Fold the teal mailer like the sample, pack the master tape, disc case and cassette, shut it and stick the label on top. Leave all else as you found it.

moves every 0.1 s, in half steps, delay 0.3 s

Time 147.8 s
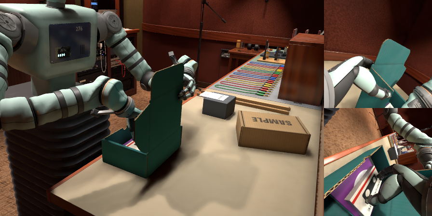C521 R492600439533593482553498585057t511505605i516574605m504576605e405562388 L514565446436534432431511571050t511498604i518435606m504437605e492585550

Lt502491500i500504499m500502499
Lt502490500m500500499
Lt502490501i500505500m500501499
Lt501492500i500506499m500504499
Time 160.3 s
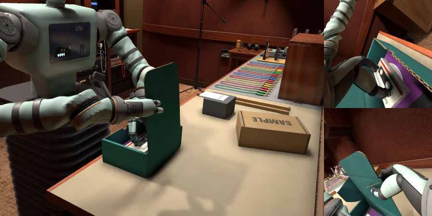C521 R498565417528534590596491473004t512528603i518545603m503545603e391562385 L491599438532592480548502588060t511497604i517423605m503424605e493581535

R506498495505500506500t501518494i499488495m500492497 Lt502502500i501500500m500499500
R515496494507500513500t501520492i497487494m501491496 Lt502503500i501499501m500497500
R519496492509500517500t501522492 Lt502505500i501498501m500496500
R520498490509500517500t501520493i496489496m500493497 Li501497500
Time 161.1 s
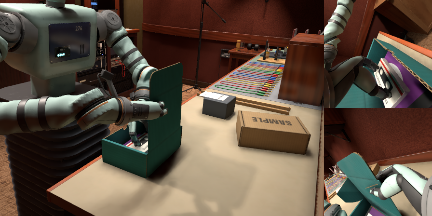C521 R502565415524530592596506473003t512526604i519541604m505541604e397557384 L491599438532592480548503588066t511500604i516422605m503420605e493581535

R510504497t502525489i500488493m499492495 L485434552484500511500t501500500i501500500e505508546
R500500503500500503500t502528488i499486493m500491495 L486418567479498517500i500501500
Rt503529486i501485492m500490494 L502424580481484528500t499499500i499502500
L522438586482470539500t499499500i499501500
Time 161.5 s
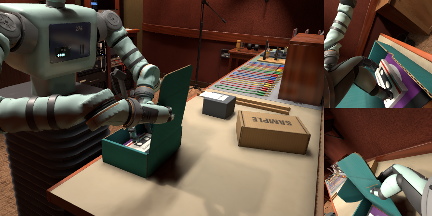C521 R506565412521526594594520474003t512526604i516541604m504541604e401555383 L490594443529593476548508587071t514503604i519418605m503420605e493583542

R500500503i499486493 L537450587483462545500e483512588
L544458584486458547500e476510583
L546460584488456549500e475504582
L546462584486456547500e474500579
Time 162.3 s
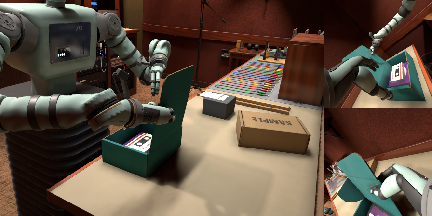C521 R506565413521526594594521474002t512526604i518541604m504541604e401555383 L501571477493589456486543589069t513501604i518420605m503420605e487585577

L592456447511462541500e586444438
L596456422515466537500e592432414
L596454415516468535500e584424401
L596454415517468536500e571418395
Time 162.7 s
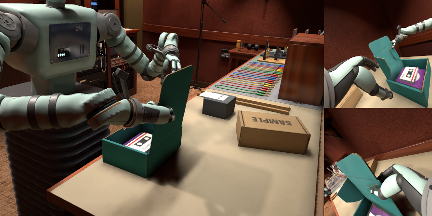C521 R506565413521526594594520474002t512526604i518541604m504541604e401555383 L515562481477584450447532578069t513501604i518420605m503420605e497576574

L596454415517466536500e556414392
Rt502529487m500489494 L590454413514466534500
L558462406512474527500
L520472399508480519500
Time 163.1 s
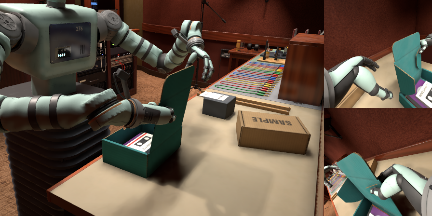C521 R506565413521526594594521474002t512526604i518541604m504541604e401555383 L536553462464582454424503565069t513501604i518420605m503420605e513558552

L479484400504488508500
L451494404
R498502503 L439496405
R498504503 L438496407
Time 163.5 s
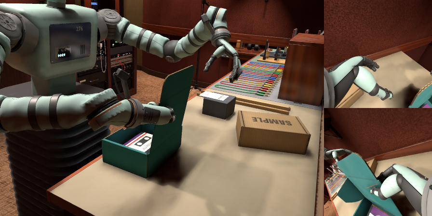C521 R506565413521526594594521474002t512526604i518541604m504541604e401555383 L546547441457578454416483551069t513501604i518420605m503420605e515544530

L440498411
R498506503t501529486i499487493m500489493 L442498415
R498508503 L448496437
L457494461
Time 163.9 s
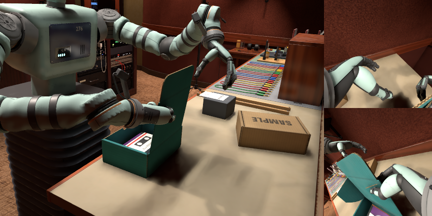C521 R506565413521526594594520474002t512526604i518541604m504541604e401555383 L533547420457578454415483550069t513501604i518420605m503420605e509540514

R499508504 L477494484
L492496497
hold
R498508503
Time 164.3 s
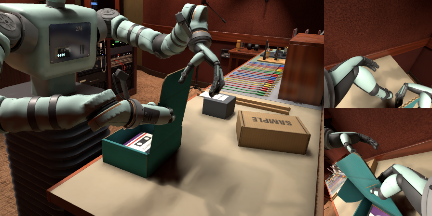C521 R506565413521525594594520474002t512526604i516541604m504541604e401555384 L523546408457578454415483550069t513501604i518420605m503420605e505538506

L498496506
L478492518500498500500
L460488529
L458490528500498500500
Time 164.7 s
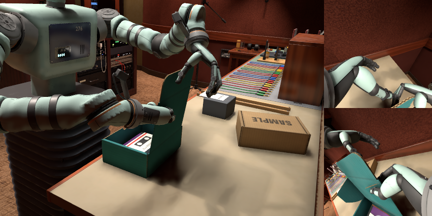C521 R506565413521525594594520474002t512526604i516541604m504541604e401555383 L523546407457578454415483550069t513501604i518420605m503420605e505538507

L464494523498500499500
L466500522495500494500
Rt500531486i500489495 L466504522493500487500t500507499
L468510521489502481500t500508499
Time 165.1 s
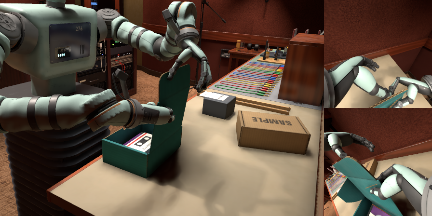C521 R505565413521525594594520474002t512525604i516540604m504541604e401555383 L516545413459578453414484548064t513497605i518420605m503420605e507543511

L470514522487502477500t499510499
L475518526487500475500t498512499
L482520529485500473500t497513498
L490524530485502473500t496512498
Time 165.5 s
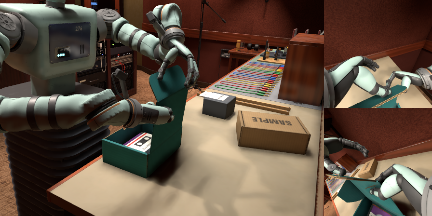C521 R505565413521525595594520474002t512525604i517539604m504540604e401555383 L509546417468579447413498549062t515495605i518420605m503420605e508550517

L495528529485502473500t495510497
L498528526485500473500
L501528521485500473500t495504498
L505526516487502475500t495502499
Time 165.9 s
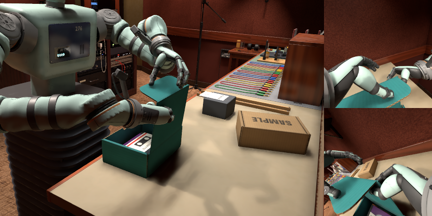C521 R505565413521525594594520474002t512525604i517540604m504540604e401555384 L506550423484577439415520548071t515504605i518420605m503420605e507560526

L506524512487502477500t495499500
L505516506491500485500t495497501
Lt495496501
Lt496496500
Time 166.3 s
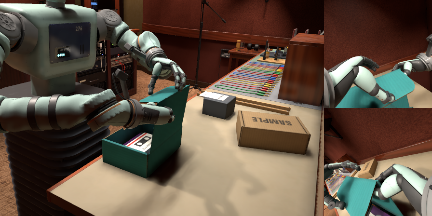C521 R506565413521525594594520474002t512525604i517540604m504541604e401555384 L507556426497572431421541545075t514508603i518420605m503420605e505567534

Rt499530485i499489494 L503500502501500498500t496496500
Lt496495500
Ri499490494 L502498501
Ri497492496 Lt498496501i500503500m500503500
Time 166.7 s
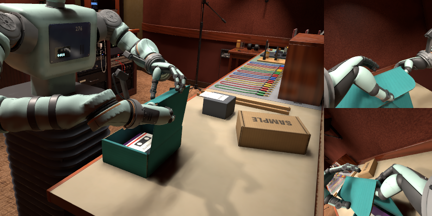C521 R506565413521525594594520474002t512526604i517541604m504541604e401555384 L507557427500570429422545544072t513505604i518420605m503420605e505568534

R491500508496500492500 L495496506t499497501i500508500m500508500
R482496514491500483500 L487496513t500494501i500502500m500501500
R473496519486500476500t498528486i497489495m500487492 L475500519t500483501i500506501m500501500
R464496523482500471500 L466508524498500499500t500470499i500512500m500504499
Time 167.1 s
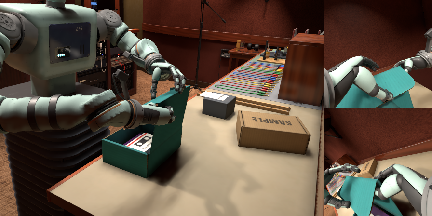C521 R506566413521526594594520473002t513527603i520542604m504542604e400556384 L507557427501570429422545544069t513504604i518422605m503422605e505569535

R463498525482498471500t498527487i499486493 L465512526t501462496i499518499m500509499
R466502524484498472500i501482490 L469514524500500497500
R467504523485498473500 L473516522e489516517
R468506521485498473500i500483491 L477522520e489516517
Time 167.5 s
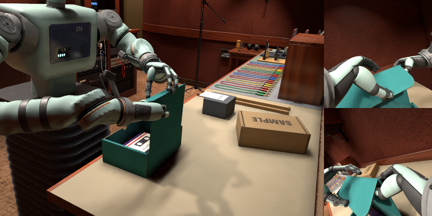C521 R500565416528531591596499471002t512529603i514544605m504543605e392561384 L500559431500570429423545544055t514497605i518433606m503426605e502573537

R470508520485498473500i499484492m501485491 L481526518501498498500i499511499e486520515
R470508520484498475500 L482532517e485520516
R471510521486498476500 L485536513
R473514519487496475500 L490538510
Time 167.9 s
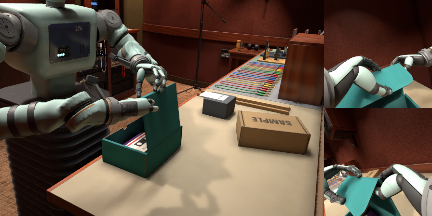C521 R494565419535535587593476473002t512529603i518544605m504544605e385569389 L493561436502569427424548544054t516495605i519432606m504425605e498577540

R474516518485496473500 L494542508506500502500
R474516518484498475500 L495544506
R471514518486498476500 L494544505
R471514518487496475500 L492544504506496502500
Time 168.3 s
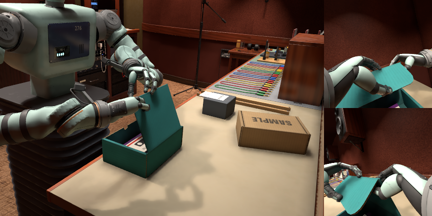C521 R489568422541537583587456477003t511529603i518544605m503544605e380579397 L488565440503568426424550543054t513494605i522432606m504423605e495581544

R472514516485496473500t502526488i498485493m502483490 L494542505
R472514516486498476500t509527488i498481490m502487494 L495540506e490510513
R480506513491498485500 L500530503
hold
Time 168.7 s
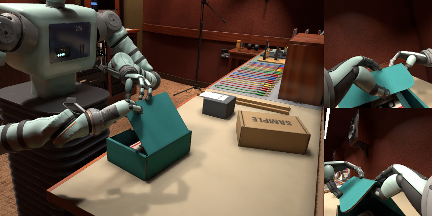C521 R485572425548538579578440482003t507528603i518544605m502545606e377586405 L485571442503568426425550543054t509495605i522433606m505423605e493584547

L511512496503496502500t507469495
hold
hold
R495494504 L502494501502498501500
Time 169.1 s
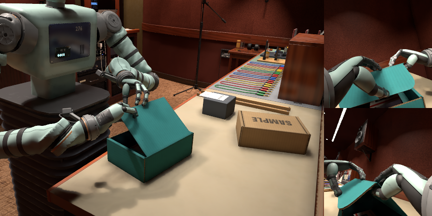C521 R482575426552537577570430486003t506527603i517542604m502544606e375590412 L483575444503568427425550544054t507495605i522434606m505423605e492585550

R498496503500500500500 L496480505500502500500
L503482500500512500500
L512490494498522499500
L516498489498524496500t505475497i499499500m500508499
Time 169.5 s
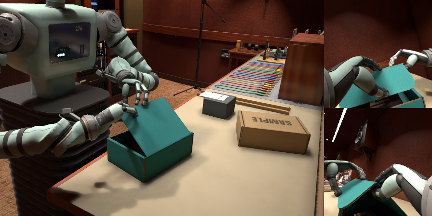C521 R482574426552537577570430486003t507527603i517542605m502544606e375591412 L482574444503568427426551544054t507495605i521434606m505423605e491585550

Rt506527487i498480489m502488493 L517502488500522497500t504481499i500493501m501505500e543456516
R497504508 L513502490500514500500t504484499i500491501m501504500e529470508
Lt503485500i500490502e511488499
Lt503481499i500491502
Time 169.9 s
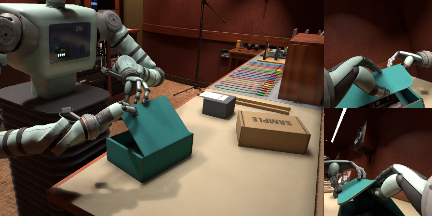C521 R482574425553536576569430485004t509528604i518543605m502544606e375591412 L483573443492567427435552555049t509495605i517443605m503424605e501577554

Lt503480499i500492502m500504500
L502500494
L498494499t503485500i500489501m500502500
L495488504t503494500i500484501m500500501
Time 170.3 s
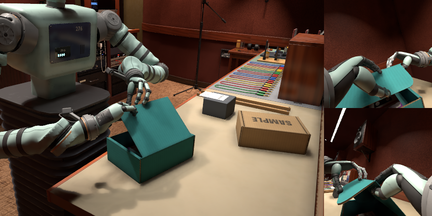C521 R483574425554536576569430484004t509527603i518543605m507545606e375591412 L484573443489567427437552558050t510497605i518443605m504425605e502576555

Ri498481489m497486492 L498486509506506505500t503501500i500484500m500498500
L507488511511512511500t503502500i500489499
L519490505517512518500
L524492498520508520500e545434494
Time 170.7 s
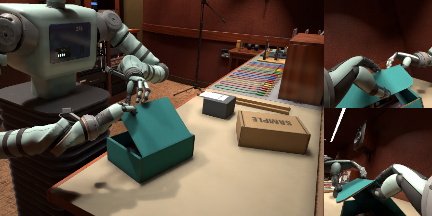C521 R482574426553536577570430484004t509527603i518543605m507545606e375591412 L483572444486569429437550560058t512497605i518428606m504424606e503574555

Ri498483491m499487493 L530500493521504519500
L532506492519502517500
L525508494t498492500
Ri498482490m502488494 L512508497t497489501
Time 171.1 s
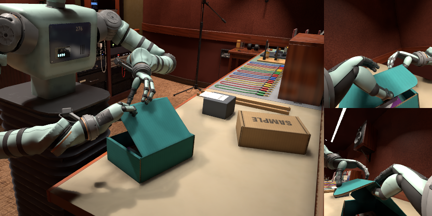C521 R482574426553536577570430485004t508527603i518542604m505544606e375591412 L487571444473574438436534569069t515504604i518423605m504423605e510565555

L506504499500500497500t496488500
L506498499t495487500
Lt497490501i500504500m500502500
Lt498487501i500507500m500504500
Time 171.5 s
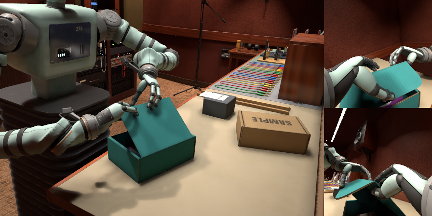C521 R483574426554536576569429485004t508527603i518543605m501545606e375591412 L490574443468576443435526571070t516505604i518422605m504422605e513560554

Rt505527487i498481489 L502494501t499483501i500509500m500506500
L493490509500502500500t498485501i500505500m500504500
L483484515502506501500t498488501i500501500
L487474510505506504500t499492501i500499500m500502500
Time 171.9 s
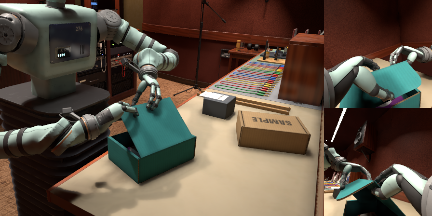C521 R483574426554536576569429484004t509527603i518543605m501545606e375591412 L490574443469576443435526571066t515504604i518428605m504423605e513560554

Rt504528488i498483491 L494468501505506504500t499496501i500498500
L505476486505504504500t499498500i500497500
L514486475i500495500m500498500
L513500480502500501500
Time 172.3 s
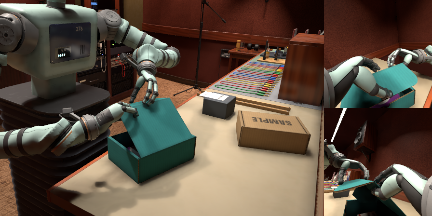C521 R482574426554536576569429484004t509527603i518543604m501545606e375591412 L488570445465577446437523574062t513501605i518428605m504425605e515555554

Rt503527488i498481490m503487493 L510512487t500488501i500497500
L510518490t500485501
L510518490495500496500t500483501
Rt502526488m497485492 L507514491492498494500t500481501
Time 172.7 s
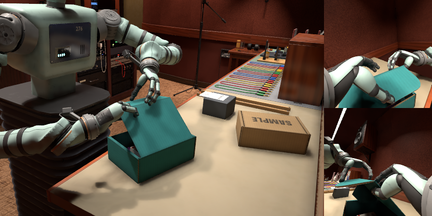C521 R483574426554536576569429484004t509528603i518544605m503545606e375591412 L489570442463577449437520575073t513509603i518423605m504423605e516554551

L507512491493498492500t501480500
Lt502479500
Lt504479500
L505494496t505480499
